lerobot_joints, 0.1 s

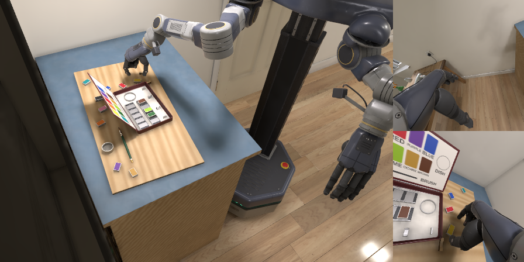R joints -5 98 108 114 -53 -52 -71, 346 -511 61, 0 1 -100, 56 -83 -1, 29, tips 15 16 124, 15 78 125, 6 44 74, -10 40 66, -21 39 60. L joints 51 80 -50 95 60 -98 28, 537 281 247, 0 0 -100, -100 0 0, 96, tips 15 12 123, 21 -106 124, 4 -106 125, -13 -107 122, -28 -104 102. Torso joints 524. Base. Camera 1093 145 877, -58 -28 -76, -51 86 8
{"right_j1.pos": -4.9, "right_j2.pos": 97.8, "right_j3.pos": 108.5, "right_j4.pos": 114.2, "right_j5.pos": -52.7, "right_j6.pos": -52.0, "right_j7.pos": -71.1, "right_grip.pos": 30, "right_thumb_x.pos": 15.1, "right_thumb_y.pos": 16.3, "right_thumb_z.pos": 124.3, "right_index_x.pos": 15.2, "right_index_y.pos": 77.5, "right_index_z.pos": 125.4, "right_middle_x.pos": 6.4, "right_middle_y.pos": 43.5, "right_middle_z.pos": 73.8, "right_ring_x.pos": -9.7, "right_ring_y.pos": 40.3, "right_ring_z.pos": 65.8, "right_little_x.pos": -21.5, "right_little_y.pos": 38.7, "right_little_z.pos": 59.6, "left_j1.pos": 51.4, "left_j2.pos": 80.0, "left_j3.pos": -50.2, "left_j4.pos": 95.2, "left_j5.pos": 59.9, "left_j6.pos": -98.3, "left_j7.pos": 27.8, "left_grip.pos": 100, "left_thumb_x.pos": 15.1, "left_thumb_y.pos": 12.0, "left_thumb_z.pos": 123.1, "left_index_x.pos": 21.1, "left_index_y.pos": -105.7, "left_index_z.pos": 124.2, "left_middle_x.pos": 4.0, "left_middle_y.pos": -106.2, "left_middle_z.pos": 125.3, "left_ring_x.pos": -12.5, "left_ring_y.pos": -106.9, "left_ring_z.pos": 121.5, "left_little_x.pos": -28.1, "left_little_y.pos": -104.4, "left_little_z.pos": 102.2, "t1.pos": 524.2, "forward.pos": 0.0, "left.pos": 0.0, "turn_left.pos": 0.0}

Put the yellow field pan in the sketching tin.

{"right_j1.pos": -4.0, "right_j2.pos": 96.4, "right_j3.pos": 110.4, "right_j4.pos": 113.9, "right_j5.pos": -49.5, "right_j6.pos": -51.3, "right_j7.pos": -72.9, "right_grip.pos": 31, "right_thumb_x.pos": 15.3, "right_thumb_y.pos": 16.0, "right_thumb_z.pos": 124.3, "right_index_x.pos": 15.2, "right_index_y.pos": 77.3, "right_index_z.pos": 125.5, "right_middle_x.pos": 6.3, "right_middle_y.pos": 43.3, "right_middle_z.pos": 73.4, "right_ring_x.pos": -9.8, "right_ring_y.pos": 40.3, "right_ring_z.pos": 65.3, "right_little_x.pos": -21.3, "right_little_y.pos": 38.7, "right_little_z.pos": 59.8, "left_j1.pos": 51.4, "left_j2.pos": 80.0, "left_j3.pos": -50.2, "left_j4.pos": 95.2, "left_j5.pos": 59.9, "left_j6.pos": -98.3, "left_j7.pos": 27.8, "left_grip.pos": 100, "left_thumb_x.pos": 15.1, "left_thumb_y.pos": 12.0, "left_thumb_z.pos": 123.1, "left_index_x.pos": 21.1, "left_index_y.pos": -105.7, "left_index_z.pos": 124.2, "left_middle_x.pos": 4.0, "left_middle_y.pos": -106.2, "left_middle_z.pos": 125.3, "left_ring_x.pos": -12.5, "left_ring_y.pos": -106.9, "left_ring_z.pos": 121.5, "left_little_x.pos": -28.1, "left_little_y.pos": -104.4, "left_little_z.pos": 102.2, "t1.pos": 524.2, "forward.pos": 0.0, "left.pos": 0.0, "turn_left.pos": 0.0}
